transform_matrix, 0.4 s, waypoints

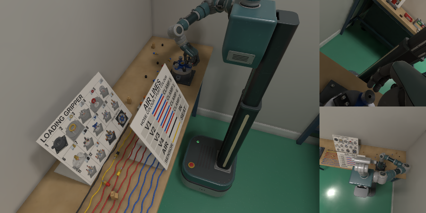R 283 -181 120, 1 0 -100, -100 1 -1, 32, tips 15 23 125, 23 70 125, 6 71 125, -10 40 66, -21 39 59. Base. Camera 95 901 884, 23 -64 -73, -94 -34 0
matrix: -0.006 -1.000 0.008 0.283 -1.000 0.006 0.003 -0.181 -0.004 -0.008 -1.000 0.120; gripper: 0.032; thumb: 0.015 0.023 0.125; index: 0.023 0.070 0.125; middle: 0.006 0.071 0.125; ring: -0.010 0.040 0.066; little: -0.021 0.039 0.059
base: 0.000 0.000 0.000

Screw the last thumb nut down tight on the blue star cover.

matrix: -0.006 -1.000 0.008 0.285 -1.000 0.006 0.003 -0.181 -0.004 -0.008 -1.000 0.118; gripper: 0.004; thumb: 0.017 0.044 0.119; index: 0.023 0.060 0.123; middle: 0.006 0.060 0.123; ring: -0.010 0.040 0.064; little: -0.021 0.039 0.058
